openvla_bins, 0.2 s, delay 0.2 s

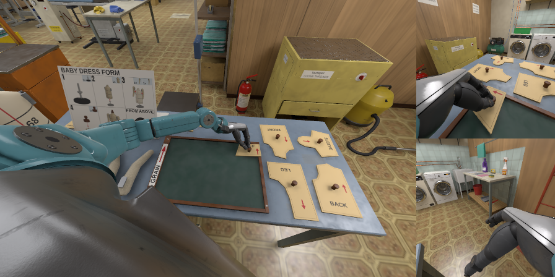R 386 370 313, 53 17 83, 54 68 -49, 96, tips 15 -12 123, 21 106 124, 4 106 125. L 162 31 650, 45 84 29, -72 54 -43, 0, tips 15 -41 125, 21 -53 126, 4 -51 125. Base. Head 38 50. Camera 566, 0 -64 -77

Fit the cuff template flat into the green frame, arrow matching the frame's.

128 128 128 128 128 128 255 128 128 128 128 128 128 128 128 128 128 127 127 128 128 128 3 128 138 129 128 120 129 128 121 128 128 128 128 128 128
